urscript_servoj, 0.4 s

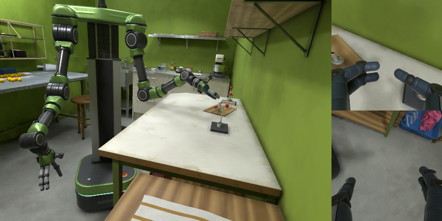R joints 10 24 45 13 -95 -6, 563 -247 585, 29 20 -94, 95 -21 24, 126, tips 0 -75 146, 12 74 147, -12 74 147. L joints 47 9 115 23 -55 98, 493 673 991, 30 80 -51, 95 -27 15, 26, tips 0 22 130, 12 -21 130, -12 -21 131. Torso joints 557. Base. Camera 1463 39 1236, -91 28 -30, 28 96 7
servoj([0.1753, 0.4179, 0.7835, 0.2211, -1.6576, -0.1084]) # right
rq_move(0) # right
set_thumb([0.000, -0.075, 0.146]) # right
set_index([0.012, 0.074, 0.147]) # right
set_middle([-0.012, 0.074, 0.147]) # right
servoj([0.8145, 0.1591, 2.0092, 0.3927, -0.9520, 1.7189]) # left
rq_move(202) # left
set_thumb([0.000, 0.022, 0.130]) # left
set_index([0.012, -0.021, 0.130]) # left
set_middle([-0.012, -0.021, 0.131]) # left
set_torso([0.557])
set_base([0.000, 0.000, 0.0000])

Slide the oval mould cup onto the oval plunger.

servoj([1.0431, 0.2161, 2.0009, 0.5027, -1.2224, 1.8995]) # left
set_base([0.000, 0.000, -0.0001])
